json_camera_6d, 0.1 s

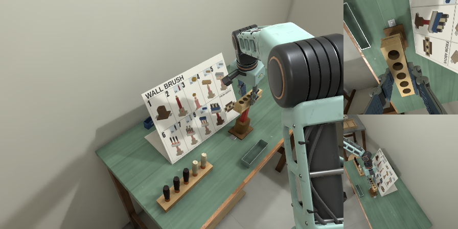R 292 -67 862, 29 52 80, -68 -48 56, 31. Base. Camera 751, -5 -72 -69
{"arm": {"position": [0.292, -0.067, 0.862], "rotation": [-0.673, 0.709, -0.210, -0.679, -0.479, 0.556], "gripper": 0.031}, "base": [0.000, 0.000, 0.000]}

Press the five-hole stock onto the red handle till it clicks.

{"arm": {"position": [0.292, -0.063, 0.865], "rotation": [-0.673, 0.710, -0.210, -0.680, -0.480, 0.555], "gripper": 0.020}, "base": [0.000, 0.000, 0.000]}
